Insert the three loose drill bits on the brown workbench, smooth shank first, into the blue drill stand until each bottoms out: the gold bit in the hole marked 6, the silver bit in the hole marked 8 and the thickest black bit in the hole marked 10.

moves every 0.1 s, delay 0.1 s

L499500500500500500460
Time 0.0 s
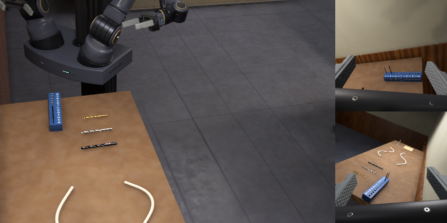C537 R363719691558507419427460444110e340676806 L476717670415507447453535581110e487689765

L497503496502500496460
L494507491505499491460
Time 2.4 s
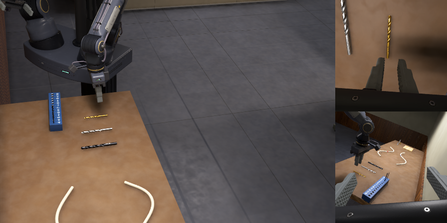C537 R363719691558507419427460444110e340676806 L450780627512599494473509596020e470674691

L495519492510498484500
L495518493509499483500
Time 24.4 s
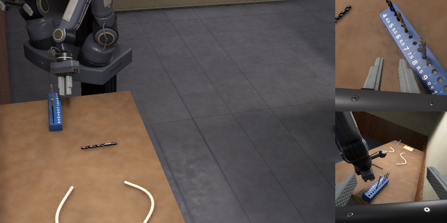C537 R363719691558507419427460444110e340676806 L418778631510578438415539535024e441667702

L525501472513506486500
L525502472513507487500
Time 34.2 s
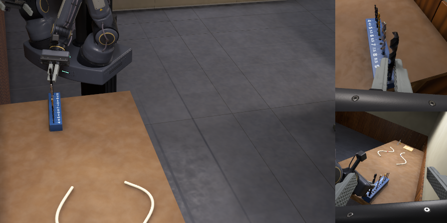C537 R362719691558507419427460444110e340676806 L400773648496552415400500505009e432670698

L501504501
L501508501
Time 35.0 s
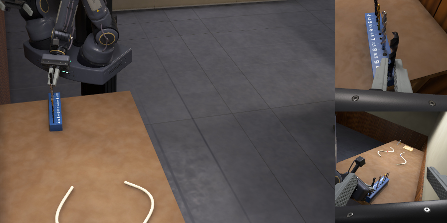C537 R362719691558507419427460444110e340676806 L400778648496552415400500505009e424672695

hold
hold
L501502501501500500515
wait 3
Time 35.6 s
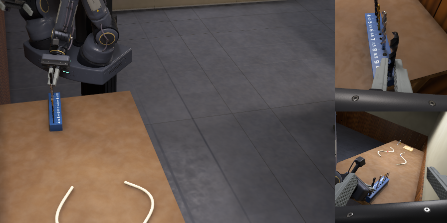C537 R363719691558507419427460444110e340676806 L400778648496552415400500505009e424672695

hold
hold
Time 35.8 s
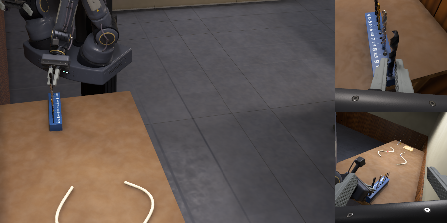C537 R363719691558507419427460444110e340676806 L400778648496552415400500505019e424672695

hold
hold
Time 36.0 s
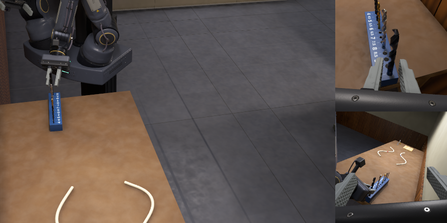C537 R362719691558507419427460444110e340676806 L400779648496553415400500505024e424672695

hold
hold
L502498510501500500526
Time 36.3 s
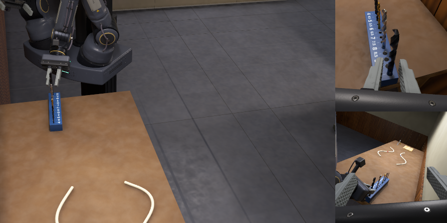C537 R362719691558507419427460444110e340676806 L400778648496553415400500505024e424672695

L505495520503500500500
L511489526507500500500
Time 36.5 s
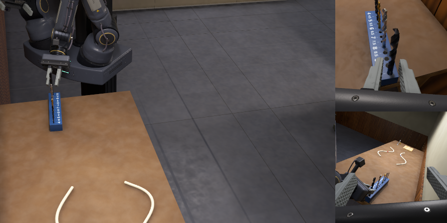C537 R362719691558507419427460444110e340676806 L401778650496554416400500505024e425672696

L517484528511500499500
L522480528515500499500
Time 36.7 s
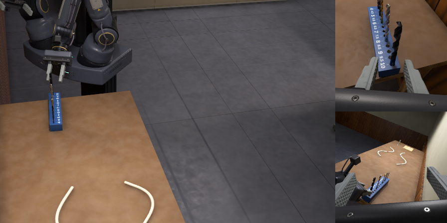C537 R362719691558507419427460444110e339676806 L403776655496557418400500505047e432669699

L523478526518500499500
L520480521516500500500
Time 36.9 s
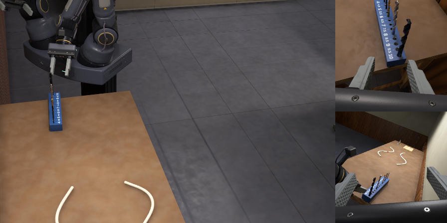C537 R362719691558507419427460444110e339676805 L407772661497566425400501505050e450667704

L515485516513500500500
L508492509
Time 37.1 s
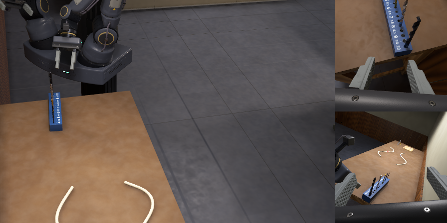C537 R363719691558507419427460444110e340676805 L412767666497574433400500505050e469669707

hold
L500499500501500500500
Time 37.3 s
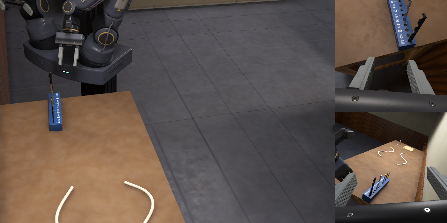C537 R363719691558507419427460444110e339676805 L414765668497578438400500505050e477671709

hold
hold
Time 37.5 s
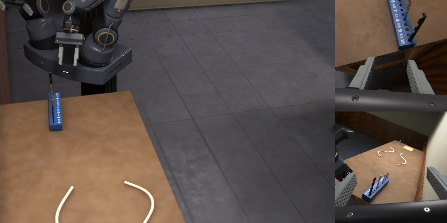C537 R363719691558507419427460444110e340676806 L414765668497579438400500505050e477672709

hold
hold
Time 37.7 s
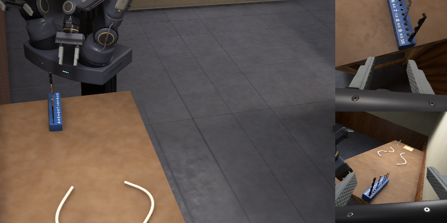C537 R363719691558507419427460444110e340676806 L414765668497579438400500505050e478672709

hold
hold
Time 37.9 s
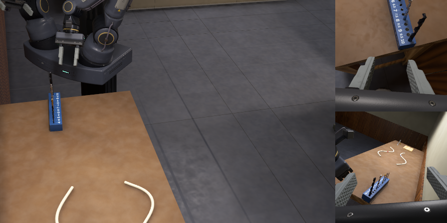C537 R363719691558507419427460444110e340676806 L414765668497579438400500505050e478672709

hold
hold
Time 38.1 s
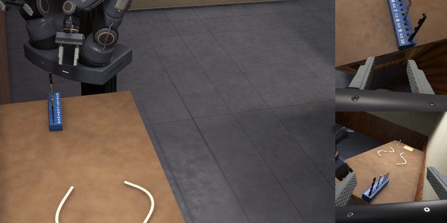C537 R363719691558507419427460444110e340676806 L414765668497579438400500505050e478672709

hold
hold
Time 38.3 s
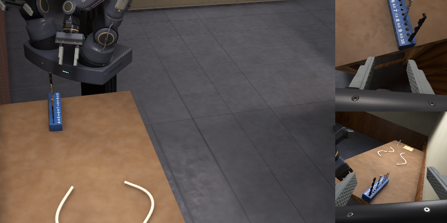C537 R363719691558507419427460444110e340676806 L414765668497579438400500505050e478672709

done
